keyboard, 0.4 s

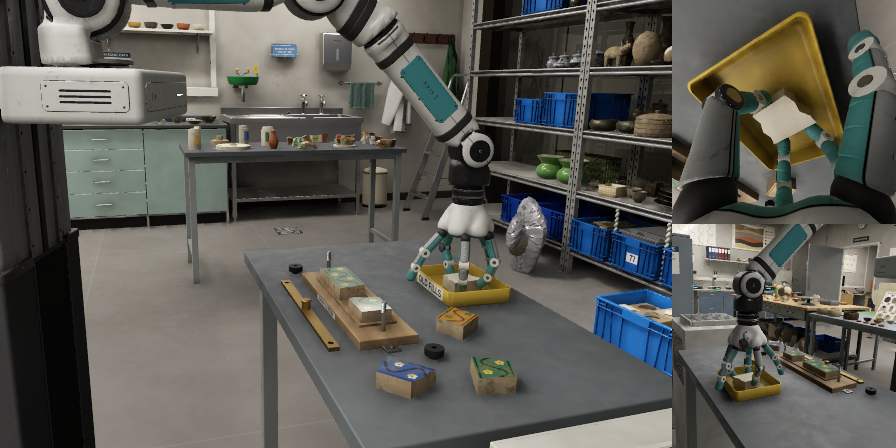R 254 367 1120, 0 100 0, 41 0 -91, 58, tips 0 -38 148, 97 -31 140, 21 30 147, -21 30 147, -97 -32 140. Base. Camera 397, 0 23 97, 100 -2 0

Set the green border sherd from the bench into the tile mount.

> z17 thumb 0 -6 -1 index 11 -4 -7 middle 4 6 -1 ring -4 6 -1 little -11 -4 -7
